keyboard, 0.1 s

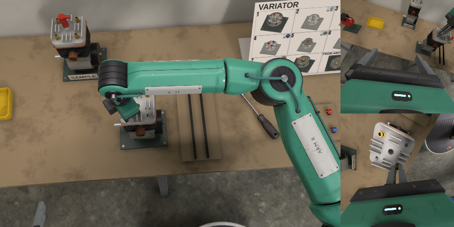R -134 863 342, -1 100 0, 58 1 -81, 9. L -354 751 54, -16 64 76, 98 1 20, 110. Base. Camera 1113, -1 93 37, 100 1 0

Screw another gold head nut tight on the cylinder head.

R> q1 z14
